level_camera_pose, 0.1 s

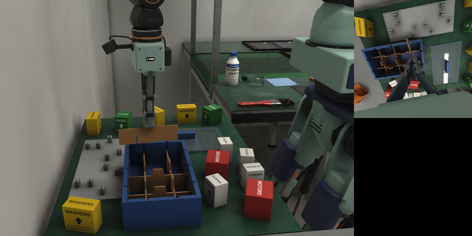R -65 307 724, -1 100 0, -21 0 98, 2. Camera 1217, 0 39 92, 100 0 0
R484577431499600500479500598002

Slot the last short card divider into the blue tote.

R487579429500600500488500599000
